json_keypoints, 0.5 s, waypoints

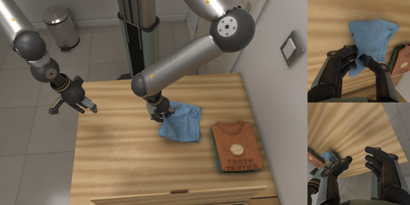R 467 208 204, -11 26 -96, 6 -96 -27, 32, tips 0 -26 145, 23 24 146, 0 24 147, -23 24 146. L 287 437 88, -14 22 -97, -51 82 26, 3, tips 0 9 143, 23 -8 145, 0 -11 146, -23 -8 145. Base. Camera 616 627 925, -37 -28 -88, -57 82 -2
{"right": {"points": [480.1, 177.0, 319.1, 465.2, 233.5, 211.1, 468.5, 183.4, 197.1], "thumb": [0.0, -25.9, 144.8], "index": [23.0, 23.8, 146.5], "middle": [0.0, 23.9, 146.6], "ring": [-23.0, 23.7, 146.3]}, "left": {"points": [304.6, 411.3, 203.8, 281.4, 446.5, 90.9, 293.2, 427.7, 85.0], "thumb": [0.0, 9.3, 143.3], "index": [23.0, -8.3, 145.2], "middle": [0.0, -11.3, 146.4], "ring": [-23.0, -8.1, 145.2]}, "base": [0.0, 0.0, 0.000]}

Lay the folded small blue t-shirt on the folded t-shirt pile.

{"right": {"points": [479.8, 177.3, 319.2, 465.0, 234.0, 211.2, 468.3, 183.3, 197.0], "thumb": [0.0, -26.0, 144.7], "index": [23.0, 23.4, 146.5], "middle": [0.0, 23.6, 146.6], "ring": [-23.0, 24.5, 146.4]}, "left": {"points": [261.8, 485.5, 367.0, 256.8, 494.5, 247.1, 264.6, 476.1, 247.0], "thumb": [0.0, 4.8, 141.6], "index": [23.0, -6.2, 145.5], "middle": [0.0, -7.4, 145.2], "ring": [-23.0, -6.0, 145.2]}}
